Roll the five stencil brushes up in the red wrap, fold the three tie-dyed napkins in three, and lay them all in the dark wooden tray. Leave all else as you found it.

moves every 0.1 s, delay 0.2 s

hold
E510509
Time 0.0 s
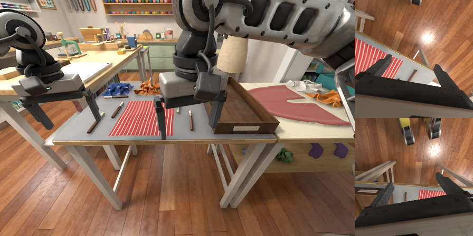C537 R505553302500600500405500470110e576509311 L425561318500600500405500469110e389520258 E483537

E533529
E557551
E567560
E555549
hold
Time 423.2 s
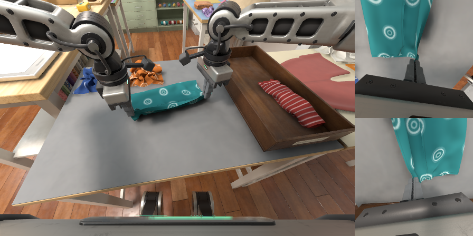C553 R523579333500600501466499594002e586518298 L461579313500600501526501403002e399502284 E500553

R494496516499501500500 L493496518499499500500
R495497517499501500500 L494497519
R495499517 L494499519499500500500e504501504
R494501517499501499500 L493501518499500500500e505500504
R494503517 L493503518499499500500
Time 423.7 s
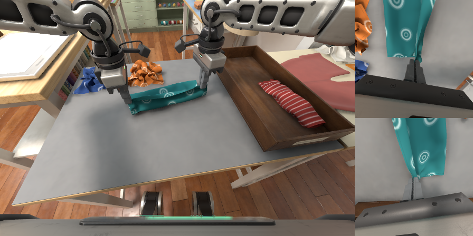C553 R520577342500600499467501594002e579518301 L458577323500600499527499404002e400503285 E500553

R495505516 L494504518499499500500
R496506515499501500500 L495506517
R496508514 L495508515499499500500
R496509513 L495509513
R497510511499501500500 L496510512
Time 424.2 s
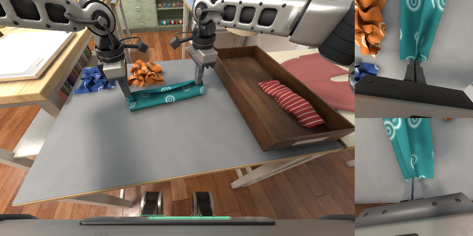C553 R517580351501600497469503595002e570521304 L455579332500600497528497404002e402506288 E500553

R498512509 L496511510499499500500
R498513507499501499500 L497513507
R498513505 L498513505
R499512503 L499512503499500500500
R500507502500500500500 L499508501
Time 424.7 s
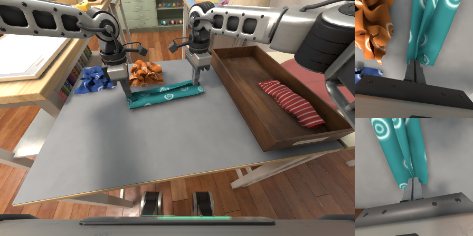C553 R516586355501600495470506595002e564525305 L453586337501600495529495405002e404510291 E500553

hold
hold
hold
hold
R500501503499500500513 L500499502500499500511
R499501506499500500527 L499499503499499500523
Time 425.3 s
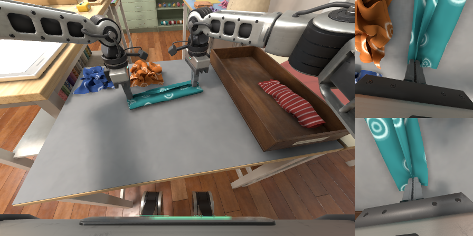C553 R516588356501600494470506595002e563526306 L453588337501600494529494405002e404511292 E500553

R497501508499500500500 L499499504
R497499509499500500513 L499499504499500499511
R497498507499500499500 L499499503498500499500
R498499505499500499500 L500499502
R499500503497500500500 L500500501498500500500
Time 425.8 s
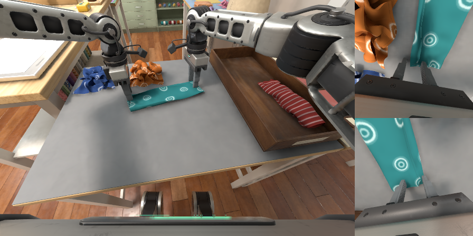C553 R515588360502600492470508595042e556527306 L452587339502600492530492405036e405512292 E500553

R500501501496500500500 L500501500496500499500
R500502501496500499500 L500502500495500499500
R500502501495500498500 L500502500495500499500
R500503501494500499500 L500502500494500499500
R500502499495500499500 L500503500495500499500
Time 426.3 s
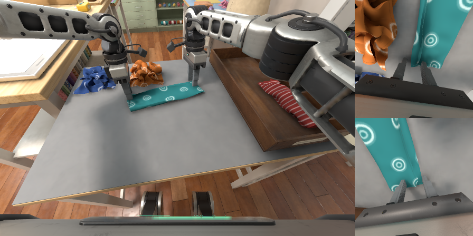C553 R514588361503599484470516594042e547530306 L452588339503599485530485406036e407514294 E500553

R500501498497500499500 L501502500497500500500
hold
hold
hold
R500502500
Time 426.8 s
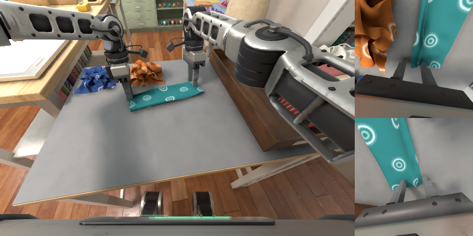C553 R514588361504598480471520593042e538531304 L452588340504598480530480407036e408515295 E500553

R499503500 L500502499
R500504500 L500503499
L500504499
R500504500499500500494 L500505498499500500495
R500504498 L500505497
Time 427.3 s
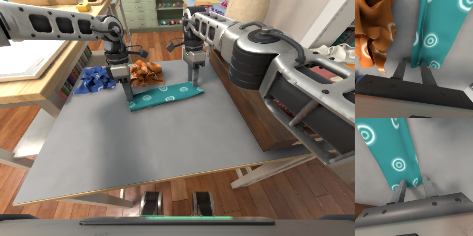C553 R514588361504598480471520593042e534532304 L452589340504598481530480407037e408515295 E500553

R501504496499500500490 L500504497499500500495
R501504496 L501504496
R502503495499500500493 L501503495499500500495
R502503495499500500500 L501503495
R502502495499500500494 L501502495499500500493
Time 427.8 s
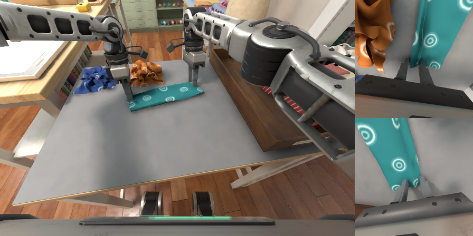C553 R515589360504598480470520593024e542531305 L453589338504598481530481407022e408515295 E500553

R501502495 L501502495
R501502496500500500492 L501502496499500500495
R501502496 L501502496
R502502496499500500495 L501502496499500500495
R502502496499500500495 L501502495499500500495
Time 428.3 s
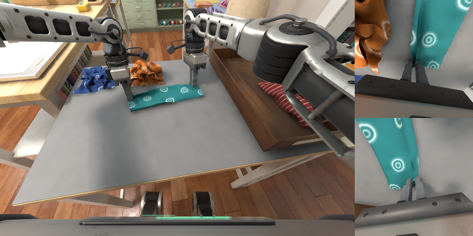C553 R515589358504598480470520593010e548530306 L453589337504598481530480407011e407515294 E500553

R502503496 L501502496
hold
hold
hold
R501500499501501500500 L501500499500501501500
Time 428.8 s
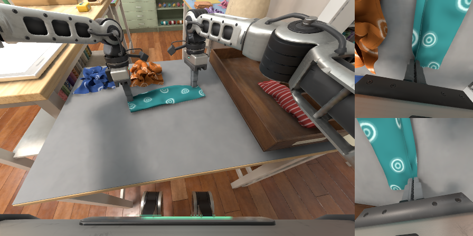C553 R516589357504598480470520593003e551530306 L453589336504598480531480407003e406515294 E500553

R501498499501501501500 L501497499501501501500
R501495499502500501500 L500494499502501500500
R500493499 L500492500502500500500
R500491498503500501500 L501491498502500501500
R501490497503500501500 L501490497503500501500
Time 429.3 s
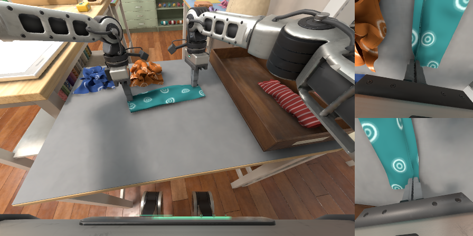C553 R516587356503598482470518594002e555528306 L454587335503598482530482406003e406513293 E500553

R502488495503500501500 L501488496504500500500
R501487494503500501500 L501487495503500500500
R502487493503501500500 L502486494503500501500
R503486493503501500500 L503486493503500501500
R502486493504500501500 L503486493503500500500
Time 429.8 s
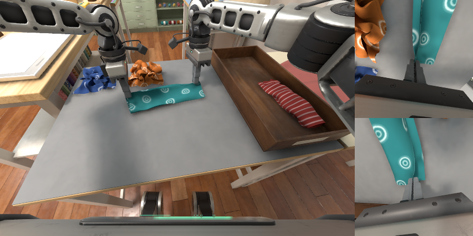C553 R517581353502599488471512595002e563523305 L454580332502599488530488405003e403509290 E500553

R502487493503500501500 L502487494503500500500
R502487493502500501500 L501487494503500501500
R502486494502500500500 L501486494502500501500
R502486494502500500500 L502486494502500501500
R502486494502500500500 L502486495502500500500
